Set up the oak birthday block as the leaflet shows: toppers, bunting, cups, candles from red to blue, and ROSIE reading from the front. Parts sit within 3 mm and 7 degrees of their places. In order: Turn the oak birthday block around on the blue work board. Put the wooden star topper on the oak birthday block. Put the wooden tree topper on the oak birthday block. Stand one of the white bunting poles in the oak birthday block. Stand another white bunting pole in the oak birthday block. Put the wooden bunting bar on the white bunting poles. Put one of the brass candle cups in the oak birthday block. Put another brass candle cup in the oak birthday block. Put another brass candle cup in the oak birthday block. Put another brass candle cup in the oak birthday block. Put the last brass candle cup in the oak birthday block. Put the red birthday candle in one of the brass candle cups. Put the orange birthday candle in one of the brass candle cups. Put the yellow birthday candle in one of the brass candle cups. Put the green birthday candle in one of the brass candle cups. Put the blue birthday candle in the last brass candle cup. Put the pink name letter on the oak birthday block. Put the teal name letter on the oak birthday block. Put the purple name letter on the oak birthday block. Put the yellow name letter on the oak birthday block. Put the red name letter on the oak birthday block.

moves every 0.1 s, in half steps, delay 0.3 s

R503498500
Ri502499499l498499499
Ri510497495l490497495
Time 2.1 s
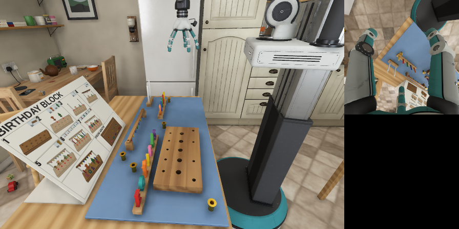C531 R516531500500600500472500404158t500410647i585472647m553573647r447573647l415472647e590408464

Ri519494489l481494489
Ri518494489l482494489
Ri516495489l484495489
Ri512496491l488496491
hold
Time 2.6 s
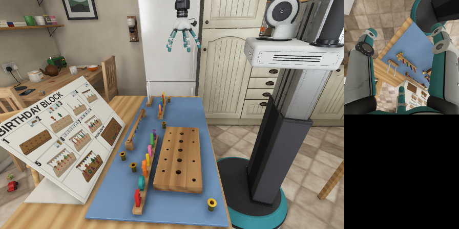C531 R516531500500600500472500404158t500410647i598468640m553573647r447573647l402468640e590408464

hold
hold
R504492492t500504500m498497500r502497500
R505488478t500505500m497496500r503496500
R505494449500496500500t500505500
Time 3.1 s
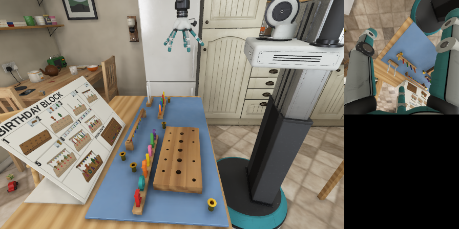C531 R516531500500600500472500404158t500410647i613463629m553573647r447573647l387463629e590408464

R503504422500494500500t500504500m498497500r502497500
R503514399500492500500t500503501m498497501r502497501
R501520385498490501500t500514503i497501502m492489503r508489503l503501502
R500524381498490501500t500500499i500501500m499499500r501499500l500501500
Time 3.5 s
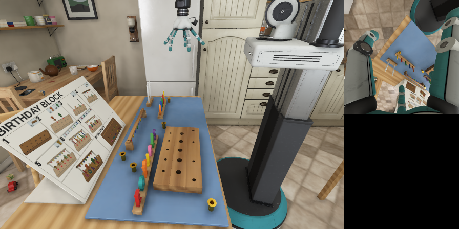C531 R517530494500600500473500404154t500415647i613463629m550569647r450569647l387463629e592407462

R500526381498490501500t500503501i500501500m498497501r502497501l500501500
R499528382497488500500t500511501i496501503m493491501r507491501l504501503
R498528380497488500500t500497499i501499499m502503498r498503498l499499499
R496528382498488501500m504505498r496505498
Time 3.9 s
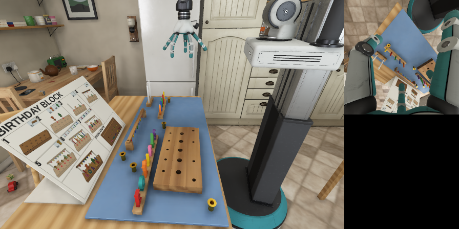C531 R516534470500600501479501402137t500424649i611464631m545562649r455562649l389464631e593406455

R496528382498488501500
R496530382497488500500
R493528381497486500500
R493528381498486501500
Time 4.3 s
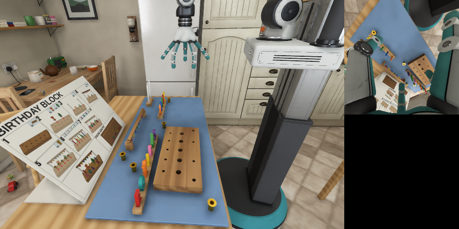C531 R516541444500600501488501401139t500422648i611464630m545563648r455563648l389464630e589407449

R495528380498488501500
R495528380497488500500
R493528381497486500500
R493528381498486501500
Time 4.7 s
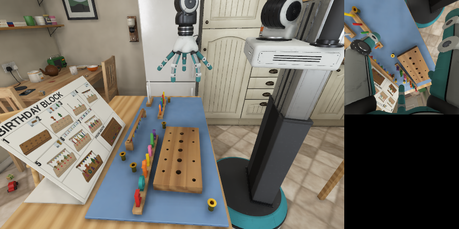C531 R514547418500600501498501400148t500418647i612463629m548566647r452566647l388463629e582411439

R495528380498486501500
R496530382497486500500
R499532385497488500500
R499534395497490503500
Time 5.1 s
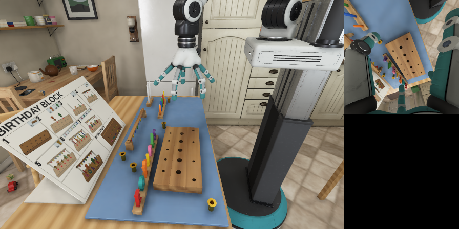C531 R513554391500600501507501400148t500418647i612463629m548566647r452566647l388463629e574418426

R500534415497490503500
R501532448
R501526476497498500500
R502514493
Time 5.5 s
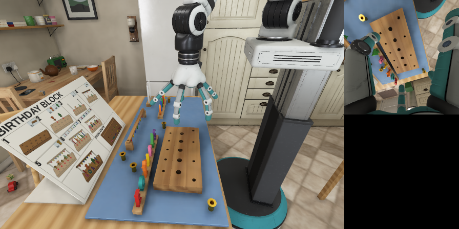C531 R512561366500600501516501401148t500418647i612463629m548566647r452566647l388463629e570427412

R502504499
hold
hold
hold
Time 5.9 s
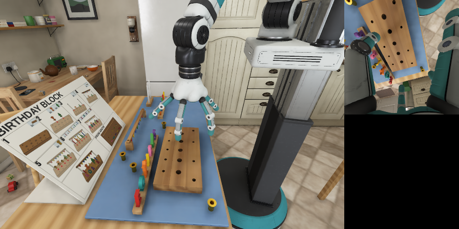C531 R512567358500600500519500402148t500418647i612463629m548566647r452566647l388463629e567433407

hold
R504496505
hold
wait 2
R503500500
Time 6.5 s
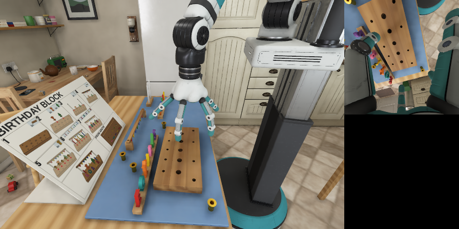C531 R512567358500600500519500402148t500418647i612463629m548566647r452566647l388463629e567433407

R504510502e500516497
R503526503e500532497
R503540503e497544497
R501548502e495550494
R503548500e495550494
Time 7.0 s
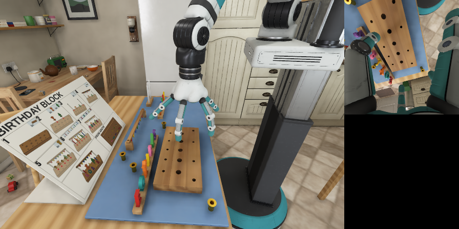C531 R512568359500600500519500402148t500418647i612463629m548566647r452566647l388463629e567434407

R503542500e499546496
R501536502e500542497
R503534503e500542497
R503536503e500542497
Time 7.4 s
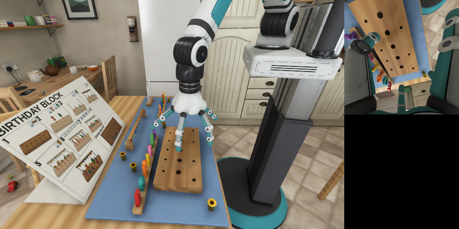C531 R512579359500600500519500402148t500418647i612463629m548566647r452566647l388463629e567443407

R503538500e499544496
R503538500e499544496
R501538502e500544497
R503530503e503540500
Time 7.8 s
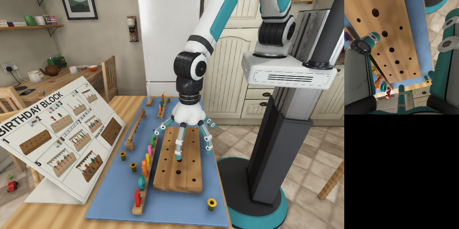C531 R512587359500600500519500402148t500418647i612463629m548566647r452566647l388463629e567452407

R501516502e504528502
hold
hold
hold
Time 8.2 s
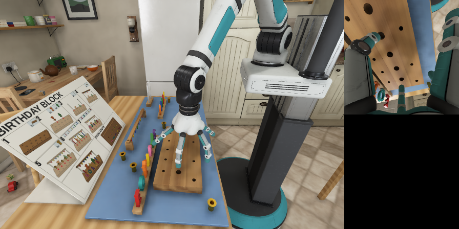C531 R512596359500600500519500402148t500418647i612463629m548566647r452566647l388463629e567461407

hold
hold
R503508500
R503518500
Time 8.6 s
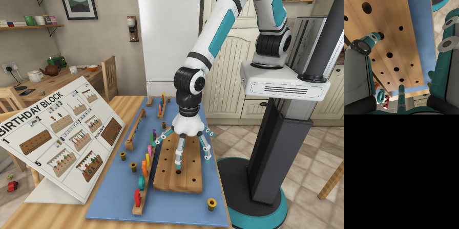C531 R512596359500600500519500402148t500418647i612463629m548566647r452566647l388463629e567462407

R503520500
R503518500
R501516502
R503516503
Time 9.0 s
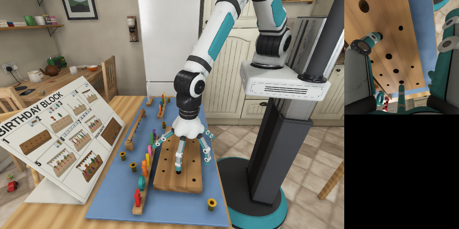C531 R512599358500600500519500402148t500418647i612463629m548566647r452566647l388463629e567463406

R503514503
R503512500
R503508500
R501506502
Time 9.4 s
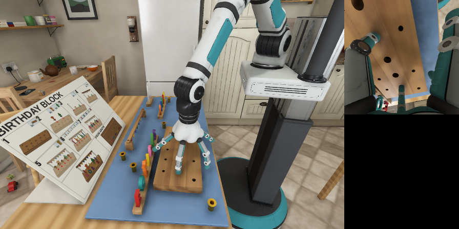C531 R512603358500600500519500402148t500418647i612463629m548566647r452566647l388463629e565466405

hold
hold
hold
R509498505501504502500
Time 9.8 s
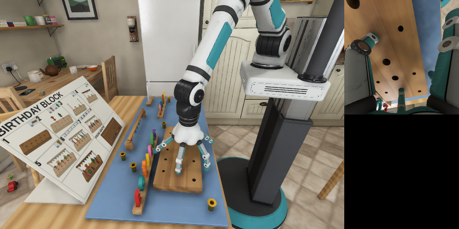C531 R512605358500600500519500402148t500418647i612463629m548566647r452566647l388463629e564467404

R518498509501510502500
R530498512500520500500
R541498513500530497500t500498500
R548500508502540499500
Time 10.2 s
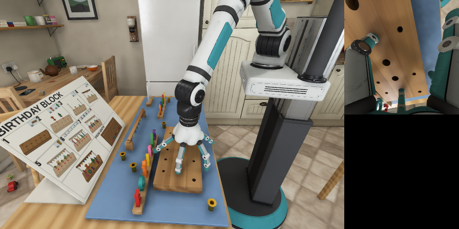C531 R513605359499600500518500402147t500419647i612463629m548566647r452566647l388463629e565467404

R547500500502550499500t500497499
R542498494502558499500
R534498491500562500500r495500499
R521498491500566500500r493501499
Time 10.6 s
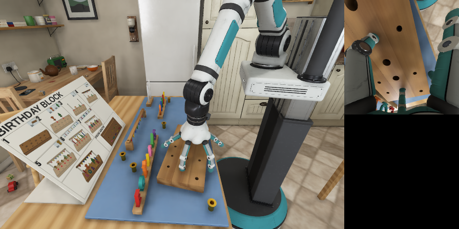C531 R520605360499600500497500400147t500418647i612463629m548566647r454567647l388463629e567464405

R513498494500568497500t500501500r491502498
R503498497500568497500r489502498
R497498503500566500500r488502498
R492498506500566500500t500501501r487502498
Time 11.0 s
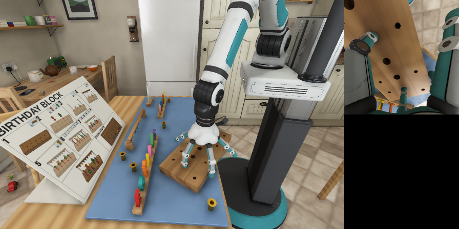C531 R526605358499600500455500411147t500416646i612463629m548566647r460567648l388463629e571462403

R489498509502568499500r487502497
R486498511502566499500r486502497
R487498513500566500500t500501500r486501497
R489498515498566501500r488502497
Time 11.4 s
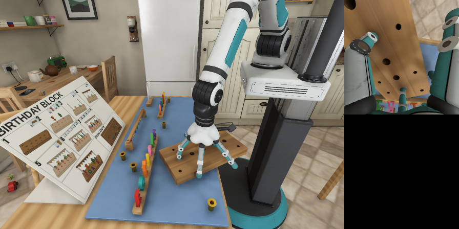C531 R525605358500600500420500440147t500417646i612463629m548566647r456566648l388463629e570463403

R487498516498564501500
R488498517500564500500t500501500
R491498518501564502500t500501500r493504497
R495498519501564502500
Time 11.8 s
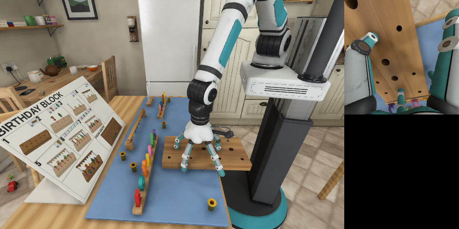C531 R522605361501600500402501482149t500417647i612463629m548566647r449565647l388463629e569463405

R495496519500564500500r494504497
R494496521501564502500r494504497
R494498521501564502500r495504498
R494498521501566502500r495504498
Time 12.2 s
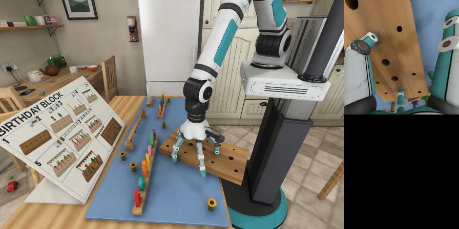C531 R520605365501600500404501527149t500418647i612463629m548566647r449565646l388463629e567463407

R492498522501566502500
R489498522500564500500
R485498520500564500500t500499500
R481498518500560500500
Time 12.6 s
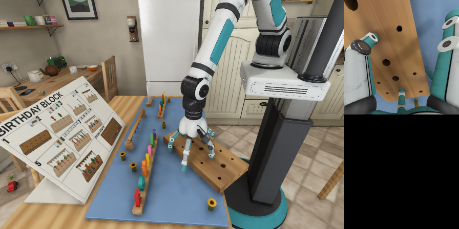C531 R518605369500600500426500567148t500419647i612463629m548566647r453567646l388463629e566462409

R480498516500552500500r491502498
R480498514500544500500
R479498512500536500500
R481498508500528500500r488503497
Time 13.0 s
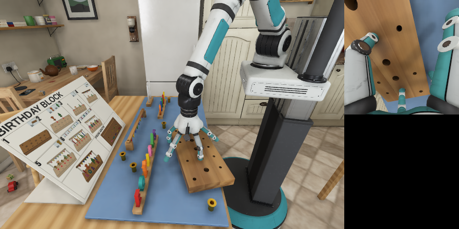C531 R514605373500600500459501591148t500418647i612463629m548566647r453567646l388463629e565462411

R484498505498518501500
R490498503498508501500r488504497
R494496502500500503500t500502500
R500494503501498502500r491506497
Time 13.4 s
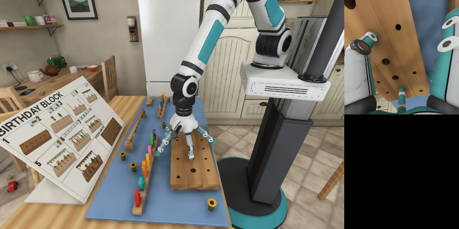C531 R510605375501600500477500597148t500416646i612463629m548566647r453565647l388463629e562463412

R500488503500502500500
R500478503
R501468504t500502501
R503464503r495507497
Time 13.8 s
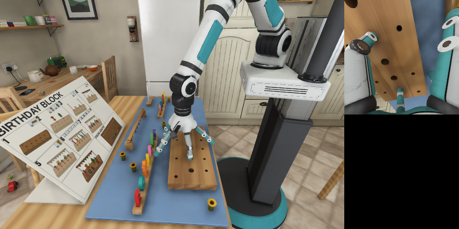C531 R509605375500600500474500597149t500417646i612463629m548566647r448563647l388463629e562463412

R503468503
R503478500t500499500r505500501
R503486500r508497502
Rr508496502
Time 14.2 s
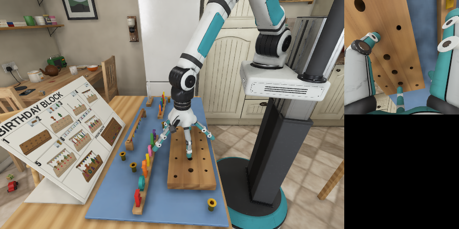C531 R509599375500600500476500597153t500419647i612463629m548566647r443569645l388463629e564460414

hold
hold
R502486496500496500500t500502500m498498500r503497501
R499474486500488500500t500506500m496495500r504495501
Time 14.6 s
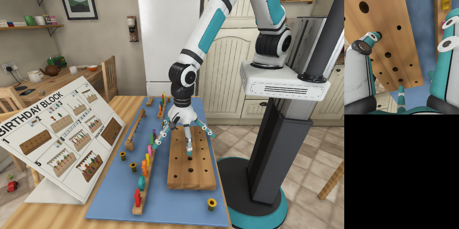C531 R509597375500600500476500597149t500418647i612463629m548566647r450567646l388463629e565459415

R490466472500474500500t500509500m494493500r506492500
R477464457500460500500t500510500m494492500r507491500
R456460446500444500500t500508500m494491500r506491500
R436458441500432500500t500506500m494491500r506492500
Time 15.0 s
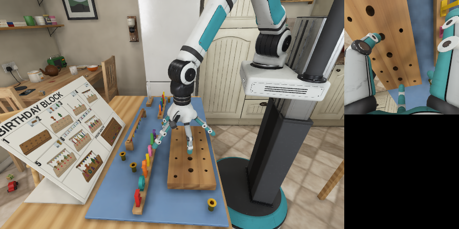C531 R508593373500600500470500595140t500422647i612463629m546563647r454563647l388463629e566458415

R419458439498424501500t500505500m494491500r506491500
R412462437498420501500t500506500m493491500r507491500
R417470439500422500500t500507500m493491500r507491500
R429478442500430500500t500508500m493491500r507491500
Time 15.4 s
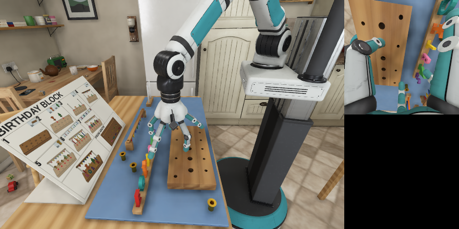C531 R497585360500600500431500573117t500431647i612463629m538553647r461553647l388463629e564462411

R448490447498442501500t500508500m493491500r507490500
R468500454498456501500t500508500m493490500r507490500
R486512470498474501500t500508500m493490500r507490500
R497518487498488501500t500510500m493490500r507490500
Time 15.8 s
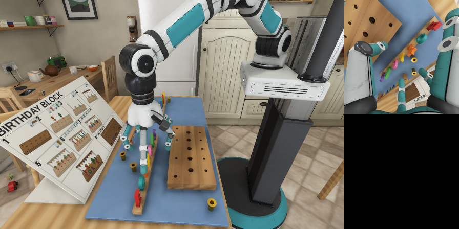C531 R479579347501600501403501525093t500440647i612463629m530542647r469542647l388463629e556477405

R500512497t500511500m493490500r507490500
Rt500511500m493490500r507490500
Rt500511500m493490500r507490500
Rt500511500m493490500r507490500
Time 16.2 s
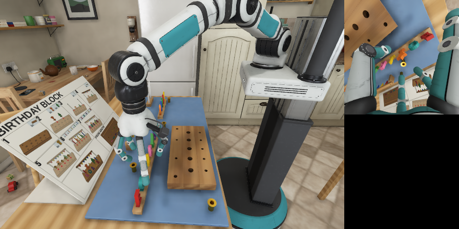C531 R476583341501600500400501508067t500451647i612463629m522531647r478531647l388463629e552487401

Rt500511499m496495499r504495499
Rt500511499m497495499r503496499
Rt500511500
Rt500502500
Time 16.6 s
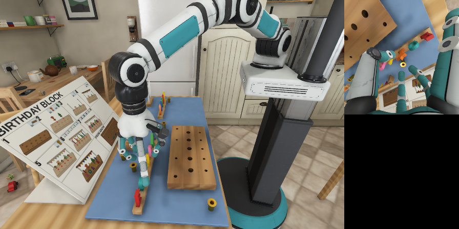C531 R476583341501600500400501508040t500465647i612463629m514520647r486519647l388463629e552487401

Rt500508496i497501502m494492496r506492496l503501502
Rt500501500i501500500m499500500r500499500l499500500
R503496500t500503501r500501501
R504494499r498503502
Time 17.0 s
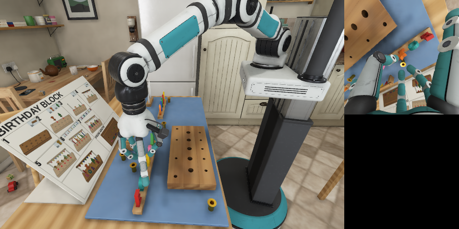C531 R476583341501600500400501508029t500475646i612463629m512516646r488517646l388463629e552487401

R505498493t500502499m499499499r501499499
R504506483t500511494i496501504m494491495r506491495l504501504
R503514487t500501500i500499500m501501500r499501500l500499500
R502522506i500500499m503503502r498503502l500500499
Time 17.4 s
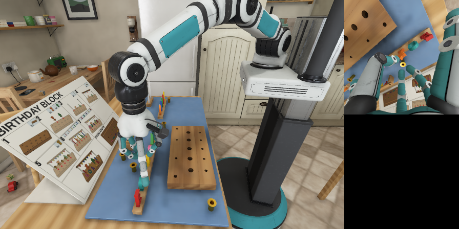C531 R476582341501600500400501508025t500478647i613464629m511516646r489516646l387463629e552487400

R501528520
R501536517i501500499l499500499
R502536509
R504532502i502499498l498499498
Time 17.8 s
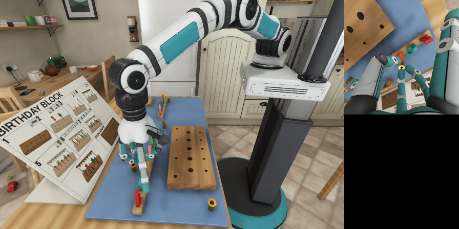C531 R476587340501600500400501508022t500480646i611464630m511515646r489515646l389464630e552490399

R503522500i504499496l496499496
Ri503499497l497499497
R503500503
Ri503499497l497499497
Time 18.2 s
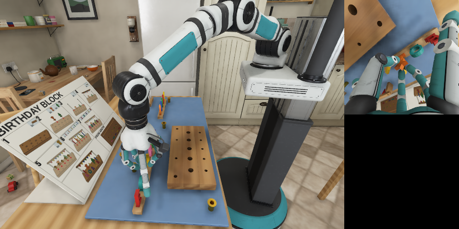C531 R476595341501600500400501508025t500479646i610464632m512516647r488516647l390464632e551493399

hold
Rt500502500i502499498m498498500r502497500l498500498
Rt500504500m497496500r503496500
Rt500504500r503496500
Rt500504500i501500499m497496500r503496500l498499498
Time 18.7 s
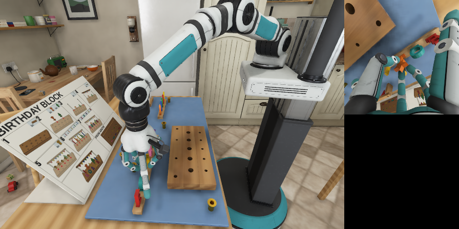C531 R476595341501600500400501508025t500479646i611464631m512516647r488516647l389464631e550494399

Rt500504500m497496500r503496500
Rt500504500m497496500r503495500
Rt500504500m497495499r503495499
Rt500499500m496495499
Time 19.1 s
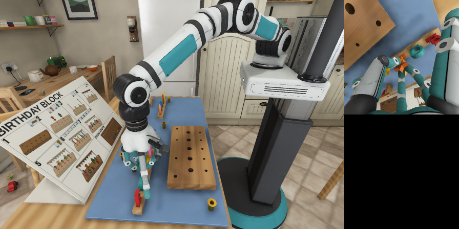C531 R476595341501600500400501508014t500484646i612463630m509512647r492512647l390464632e550494399

Rt500502498m498498498r502497498
Rt500506497i499500500m497496497r504496497l501500500
R504492502t500508496i496501504m497496496r505495496l504501504
R504476502t500507497i494502505l506502505
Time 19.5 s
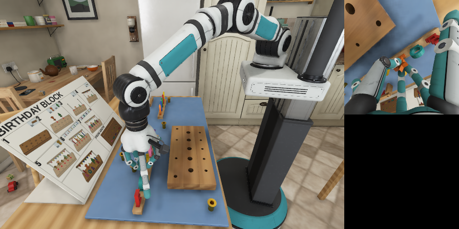C531 R476595341501600500400501508009t500485647i611464631m507509647r493509647l389464631e550494399

R511462504i495502504m496496497l506502504
R526454513i495502504l505502504
R546454524i495502504l506502504
R566460539500498500500i495502503l506502504
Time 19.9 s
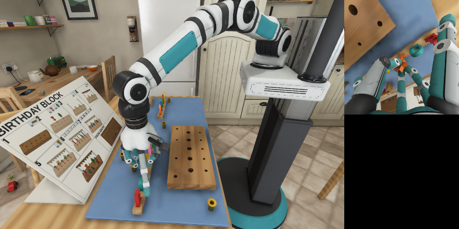C531 R476593341501600500400501508007t500487646i606466636m507509646r494508647l394466635e551492399

R579468549500496500500i498501501
R586486548i499500500l505501503
R584502542i496501502l504501502
R558516527
